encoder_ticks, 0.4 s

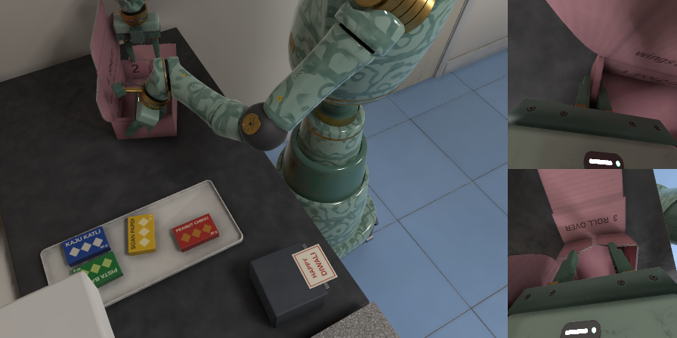R joints 45 5 -32 66 70 -125 -20, 524 -132 76, -1 1 -100, -100 -2 1, 57. L joints 44 17 -65 77 36 -76 -98, 557 95 34, 57 0 -82, 0 -100 1, 9. Torso joints 452. Base. Camera 319 861 880, -6 -59 -81, -100 9 0
2560,2106,1681,2793,2840,622,1820,57,2546,2240,1307,2926,2455,1178,927,9,452,0,0,2048

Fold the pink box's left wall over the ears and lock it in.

2564,2102,1681,2777,2841,623,1815,56,2541,2229,1289,2898,2414,1199,929,24,451,0,0,2048
